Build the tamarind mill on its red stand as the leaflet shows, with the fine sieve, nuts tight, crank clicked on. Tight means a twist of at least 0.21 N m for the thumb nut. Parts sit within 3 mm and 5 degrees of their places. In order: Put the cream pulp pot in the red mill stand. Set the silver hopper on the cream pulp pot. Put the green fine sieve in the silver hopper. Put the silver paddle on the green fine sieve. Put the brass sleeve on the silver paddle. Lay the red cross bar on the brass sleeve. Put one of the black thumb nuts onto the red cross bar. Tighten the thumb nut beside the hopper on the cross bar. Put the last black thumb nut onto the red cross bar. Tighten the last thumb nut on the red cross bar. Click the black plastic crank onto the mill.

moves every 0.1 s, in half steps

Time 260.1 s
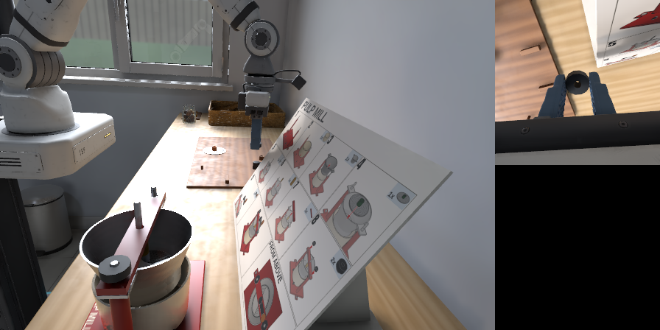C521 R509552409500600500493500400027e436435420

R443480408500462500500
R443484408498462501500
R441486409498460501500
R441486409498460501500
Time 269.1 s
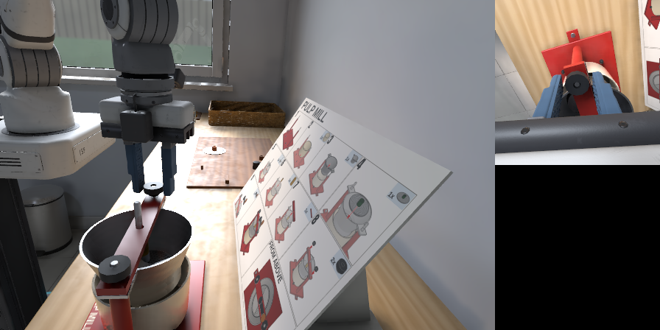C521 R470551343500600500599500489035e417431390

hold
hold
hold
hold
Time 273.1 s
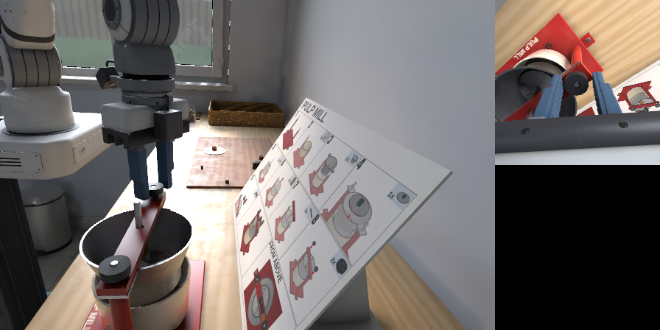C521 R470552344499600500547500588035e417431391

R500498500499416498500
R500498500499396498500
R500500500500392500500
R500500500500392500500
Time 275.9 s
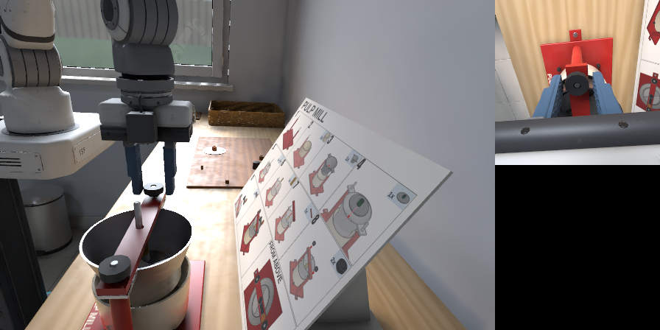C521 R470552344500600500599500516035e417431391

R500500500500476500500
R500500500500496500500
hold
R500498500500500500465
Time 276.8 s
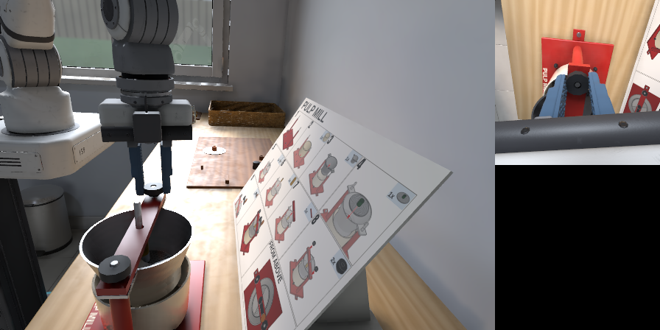C521 R470551344500600500596500527025e417431391

R500500500500508500500
R500500500500544500500
R500500500500584500500
R500500500500604500500
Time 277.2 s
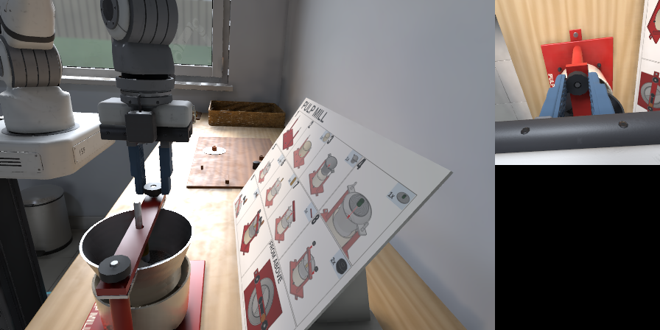C521 R470551344500600500600500506025e417431391

R500500500500606500500
R500500500501608502500
R500500500501608502500
R500500500501608502500
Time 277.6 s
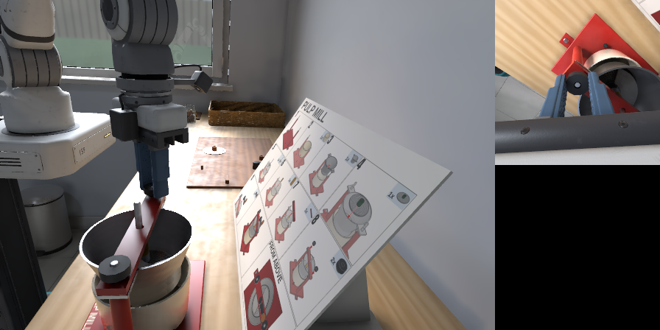C521 R470551343500600500568500427025e417431391

R500500500501608502500
R500500500501608502500
R500500500501608502500
R498500501503608501500
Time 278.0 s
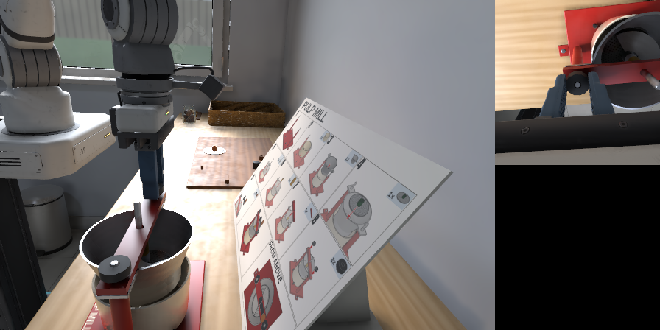C521 R470552343500600499497499400025e417431391

R499500503503608501500
R499500503503608501500
R499500503503608501500
R499500503503608501500
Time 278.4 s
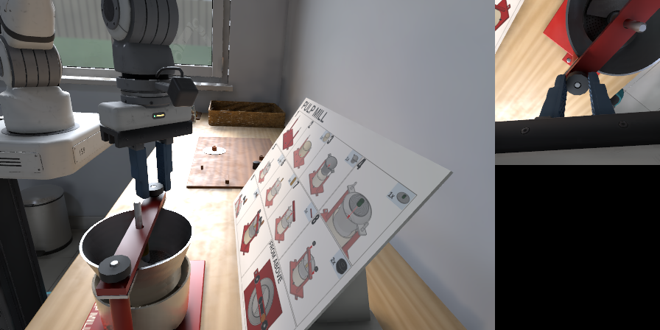C521 R470552343500600499427499431025e417431391

R499500503502608499500
R499500503502608499500
R499500503502608499500
R501500502502608499500
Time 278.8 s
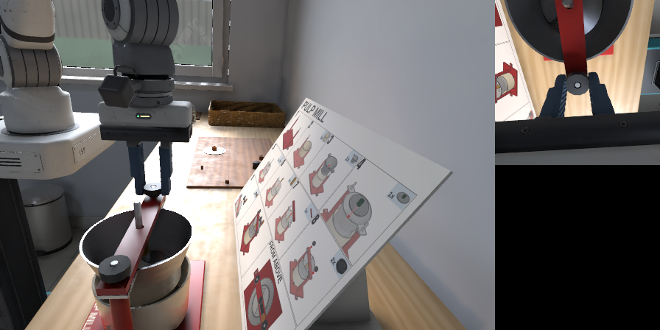C521 R470552343500600499400500502025e417431391

R501500502502608499500
R501500502502608499500
R501500502502608499500
R501500502502608499500
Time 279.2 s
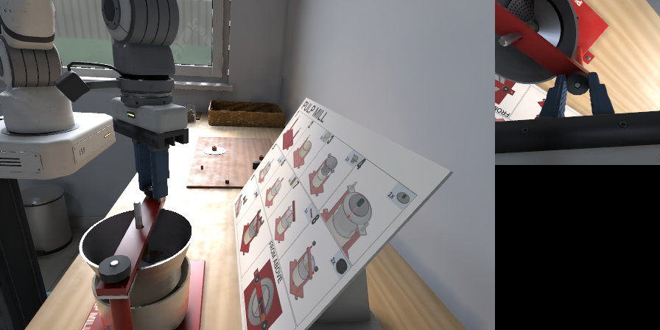C521 R470552343499600500431500572025e417431391

R501500502502610499500
R501500502502610499500
R501500502500608500500
R501500502500608500500
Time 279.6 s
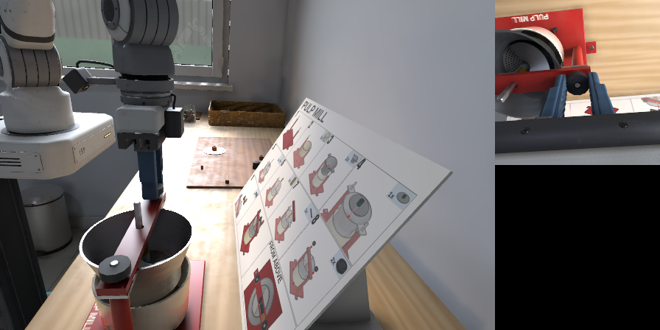C521 R470552343499600500502500600025e417431391

R503500501500600500500
R503500501500564500500
hold
R503500501500504500500
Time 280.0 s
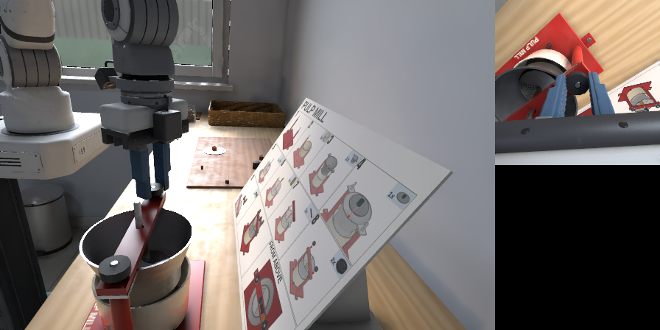C521 R470552343499600500548500587025e417431391

hold
hold
R503500501500500500510
hold
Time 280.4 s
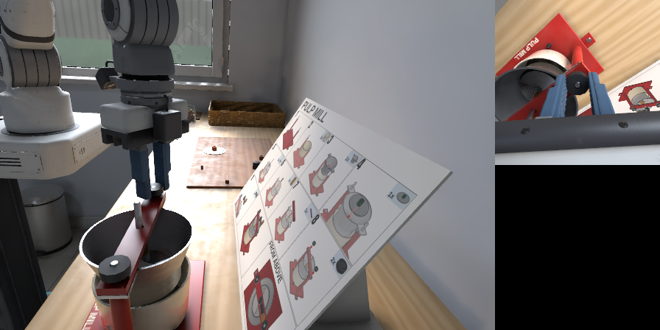C521 R470552343499600500549500587027e417431391

hold
R500500500
R497500499500492500500
R500500500500456500500
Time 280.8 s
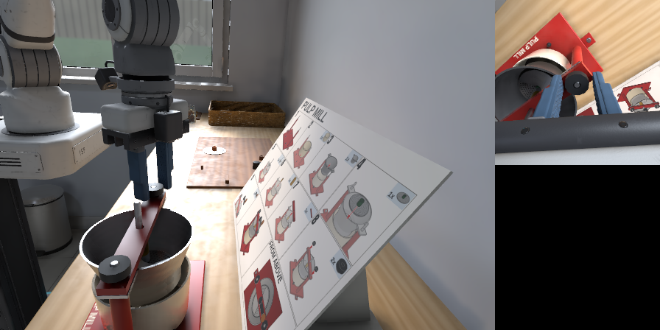C521 R470552344499600500544500590035e417431391

R500500500499416498500
R500500500499396498500
R498498501500392500500
R500498500500392500500
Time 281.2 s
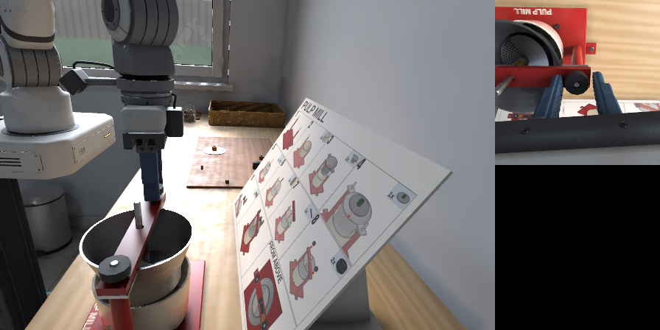C521 R470552344500600499482501598035e417431391

R500500500500392500500
R500500500500392500500
R500500500500392500500
R500500500500392500500
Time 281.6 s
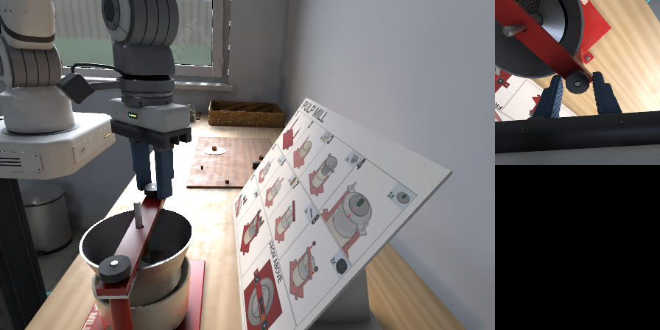C521 R470552344500600500412500548035e417431391

R500500500500392500500
R500500500500392500500
R500500500500392500500
R500500500500392500500
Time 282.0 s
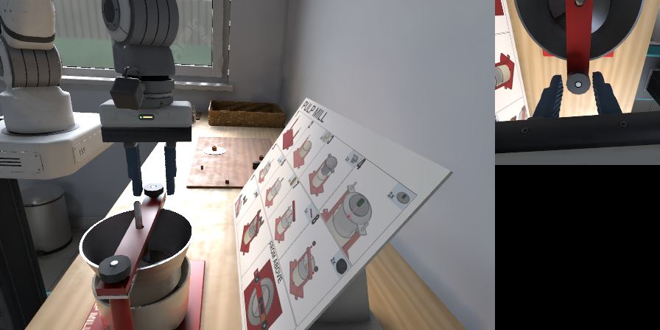C521 R470552344500600500404500472035e417431391

R500500500500392500500
R500498500500392500500
R500498500500392500500
R500500500499392498500
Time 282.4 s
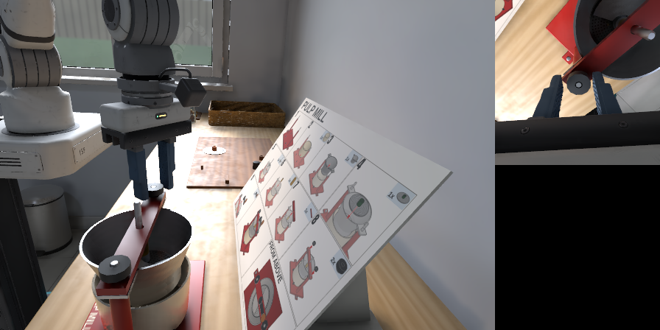C521 R470552344500600500452500412035e417431390

R500500500499392498500
R497500499500392500500
R497500499500392500500
R500500500500392500500
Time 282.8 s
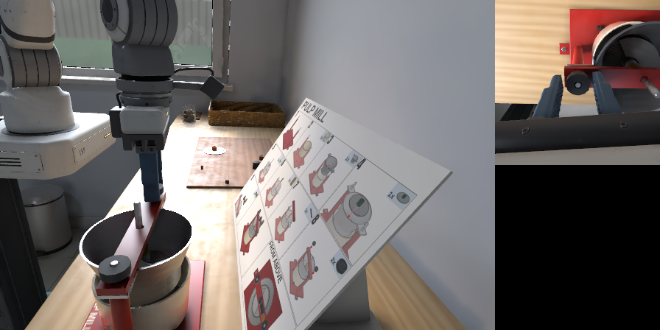C521 R470552344500600500518500402035e417431390

R500500500500392500500
R500500500499392498500
R500500500499392498500
R500498500499392498500
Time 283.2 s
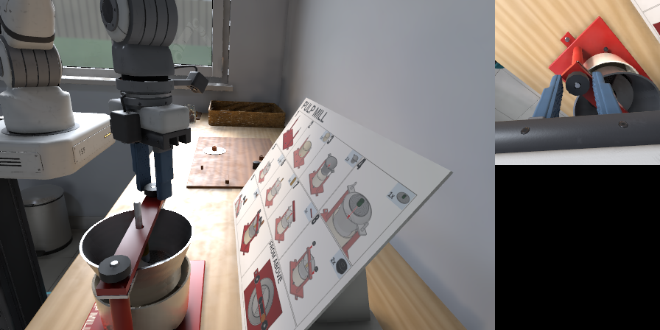C521 R470552344500600500582500443035e417431390

R500498500500392500500
R500500500500392500500
R500500500499400498500
R500500500499436498500
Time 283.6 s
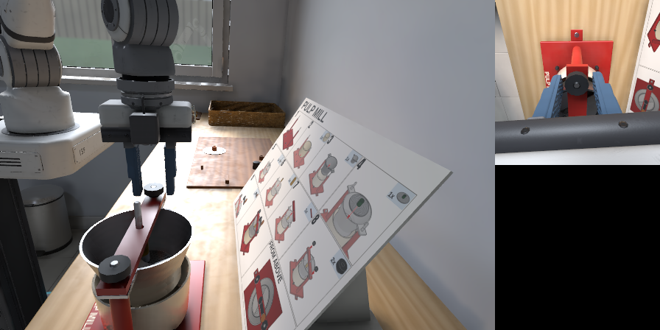C521 R470552344500600500597500522035e417431390

hold
R500500500500496500500
hold
hold
R500500500500500500465
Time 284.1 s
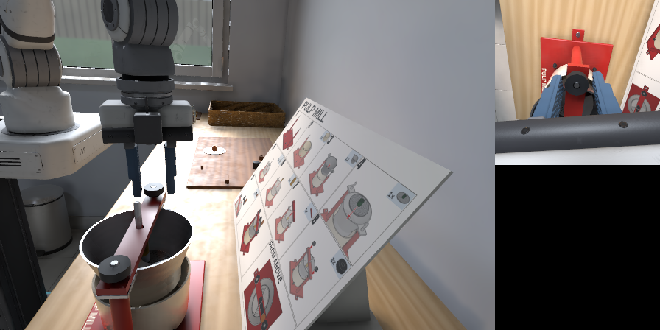C521 R470552344500600500596500527035e417431390

hold
hold
hold
R500498500500508500500
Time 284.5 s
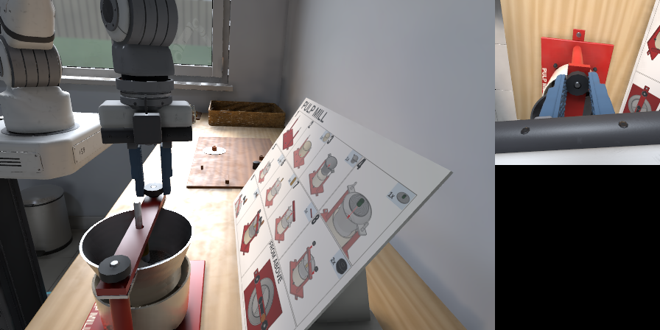C521 R470552343500600500596500527025e417431390

R500498500500544500500
R500498500500584500500
R500498500500604500500
R500498500501608502500
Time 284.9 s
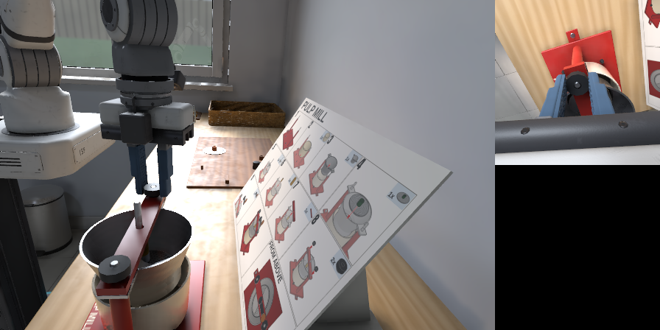C521 R470552343500600500597500478025e417431390

R500498500501608502500
R500498500501608502500
R500498500501608502500
R500498500501608502500
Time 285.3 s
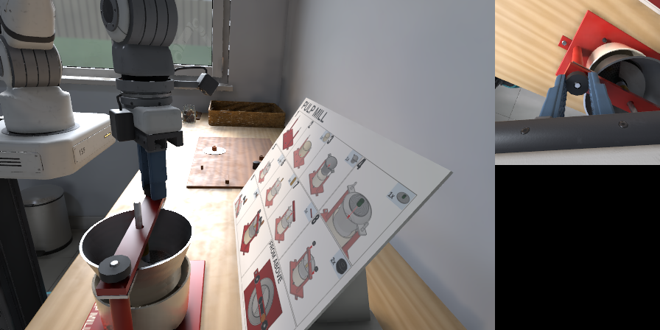C521 R470552343500600500553500415025e417431391

R500498500503608501500
R501498502503608501500
R501498502503608501500
R501498502503608501500
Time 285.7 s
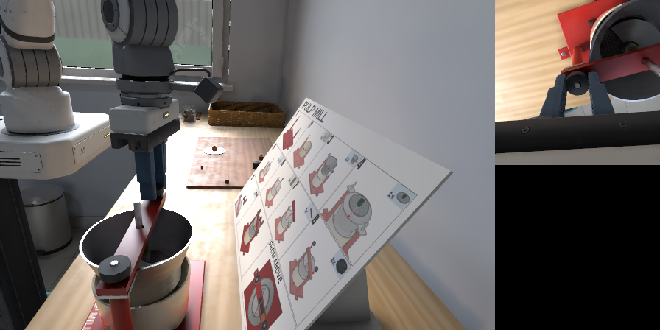C521 R470552343500600499488499401025e417431391

R501498502503608501500
R501498502503608501500
R501498502502608499500
R501498502502608499500
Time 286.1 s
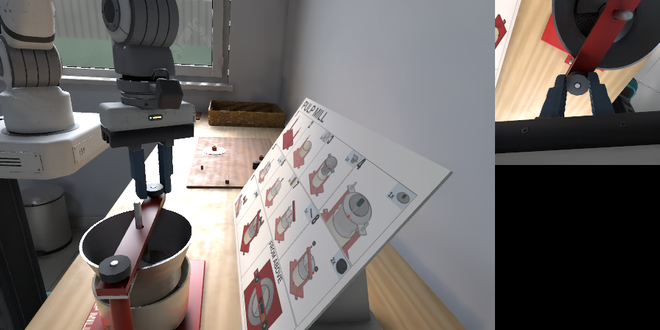C521 R470552343500600499421499438025e417431391

R501498502502608499500
R501498502502608499500
R501498502502610499500
R501498502502610499500
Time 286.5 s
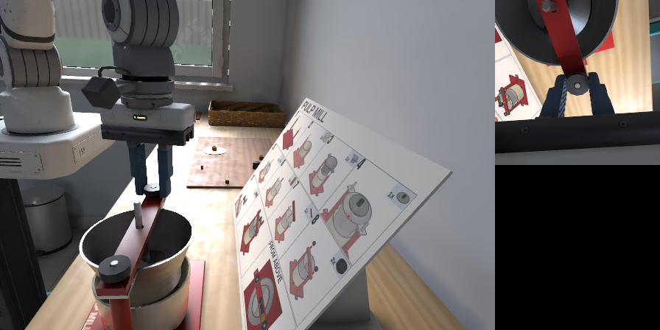C521 R470552343500600499402500522025e417431390

R501498502502608499500
R501498502502608499500
R501498502502608499500
R501498502502608499500
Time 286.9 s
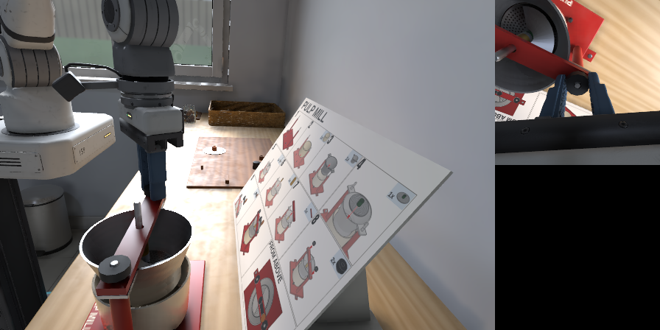C521 R470552343500600500446500584025e417431390

R501498502500608500500
R501498502500608500500
R501498502500608500500
R501498502500602500500
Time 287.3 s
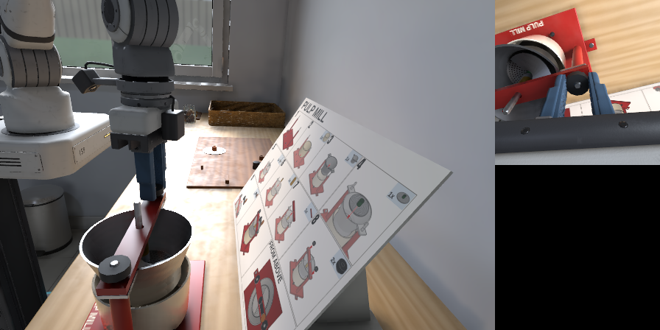C521 R470552343500600500521500598025e417431390

R501498502500566500500
hold
hold
hold
R501498502500500500510
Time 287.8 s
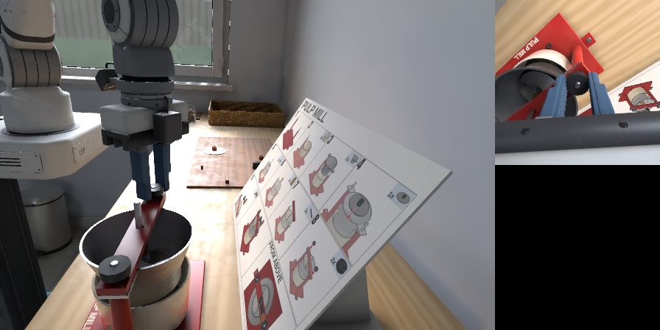C521 R470552343500600500549501587025e417431390

hold
hold
hold
R500500500
hold
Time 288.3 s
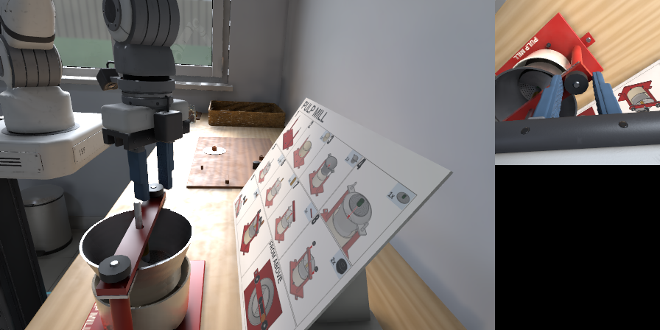C521 R470552344500600500549501587035e417431391

R500500500500476500500
R500500500500434500500
R500500500500404500500
R500500500502394499500
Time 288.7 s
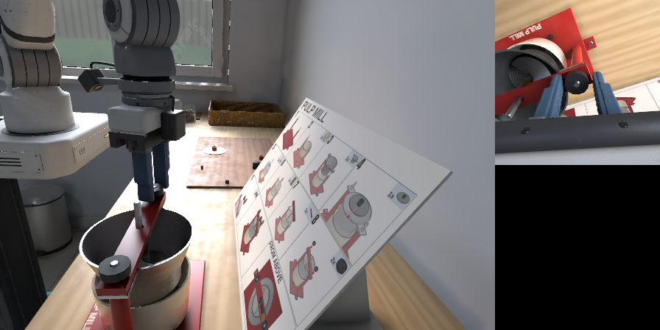C521 R470552344500600499511501599035e418431391

R500500500502392499500
R499500498499392498500
R499500498499392498500
R498500501500392500500
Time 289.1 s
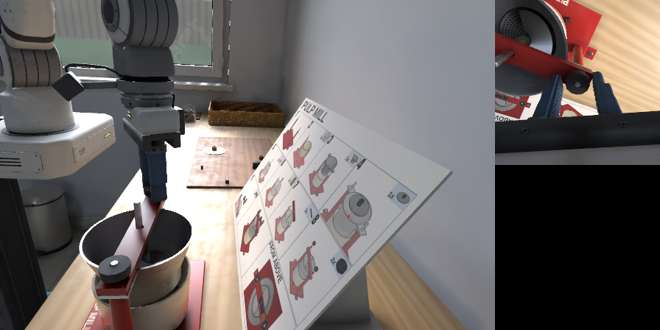C521 R470552343500600500438500578035e417431390

R500500500500392500500
R500500500500392500500
R500498500500392500500
R500498500500392500500
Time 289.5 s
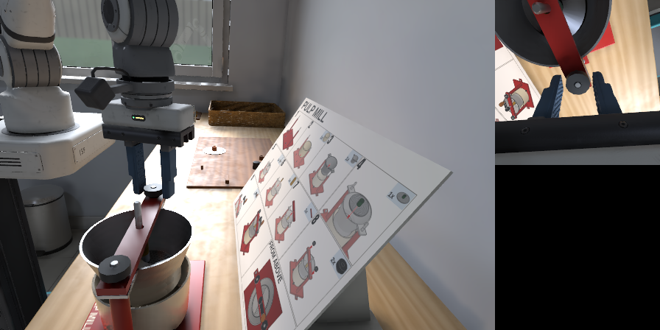C521 R470552343500600500401500511035e417431390

R500500500499392498500
R500500500499392498500
R498500501500392500500
R500500500500392500500
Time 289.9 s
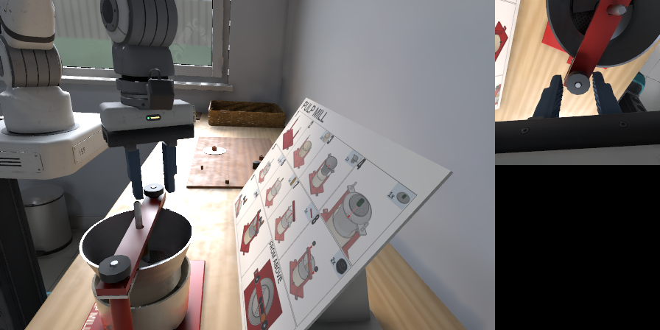C521 R470552344500600500422500438035e417431390

R500500500500392500500
R500498500500392500500
R500498500500392500500
R500500500499392498500
